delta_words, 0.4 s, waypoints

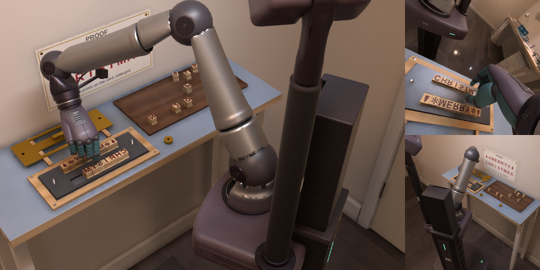R -263 949 992, 1 100 0, 51 -1 -86, 13, tips 15 27 125, 15 66 126, 7 43 70, -10 41 61, -22 40 55. Base. Camera 1013, 1 66 75, 100 -2 0

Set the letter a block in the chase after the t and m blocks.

R right 61 up 11 away 111 cw 45 tipright 5t500501500i500500500m499501504r500500505l501499503 B500500500
